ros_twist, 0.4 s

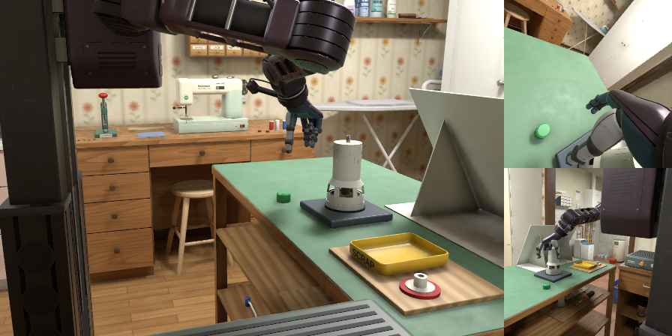R 422 21 138, 0 1 -100, 77 64 0, 73, tips 12 -3 105, 19 82 105, 5 81 105, -8 33 55, -18 33 50. Base. Camera 93 -977 334, 21 95 -23, 98 -21 0

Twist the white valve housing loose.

twist: {linear: {x: 0.048, y: -0.057, z: 0.070}, angular: {x: -0.01, y: 0.00, z: -1.28}}
gripper: {position: 0.073}
thumb: {thumb_x: 0.000, thumb_y: 0.000, thumb_z: 0.000}
index: {index_x: 0.000, index_y: 0.000, index_z: 0.000}
middle: {middle_x: 0.000, middle_y: 0.000, middle_z: 0.000}
ring: {ring_x: 0.000, ring_y: 0.000, ring_z: 0.000}
little: {little_x: 0.000, little_y: 0.000, little_z: 0.000}
cmd_vel: {linear: {x: 0.000, y: 0.000}, angular: {z: 0.000}}
